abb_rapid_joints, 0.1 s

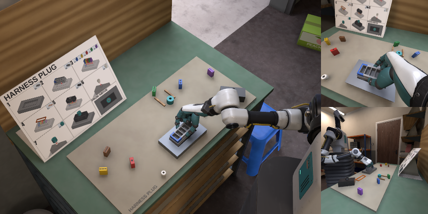R joints -15 33 126 20 -62 65, 413 -296 63, 24 46 -86, 84 -54 -5, 21, tips 15 22 124, 14 71 125, 6 45 62, -10 43 56, -22 42 51. Torso joints 398. Base. Camera 356 480 1247, 11 -59 -80, -98 -20 1
MoveAbsJ [-14.9,32.6,125.6,20.0,-62.1,64.7], vmax, fine, tool0;
g_MoveTo 21.0;
Set_thumb [14.8,21.8,124.3];
Set_index [14.3,70.9,124.9];
Set_middle [6.3,44.8,62.5];
Set_ring [-10.3,42.8,56.0];
Set_little [-21.9,41.9,50.6];
Set_torso [398.1];
Set_base [0.0,0.0,0.0];

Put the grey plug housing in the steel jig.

MoveAbsJ [-17.1,31.8,125.3,17.5,-57.5,64.7], vmax, fine, tool0;
g_MoveTo 5.9;
Set_thumb [17.1,42.6,119.2];
Set_index [17.3,50.2,119.2];
Set_middle [6.3,44.8,62.4];
Set_ring [-10.6,42.3,55.6];
Set_little [-21.5,41.9,50.5];
Set_base [0.0,0.1,0.0];
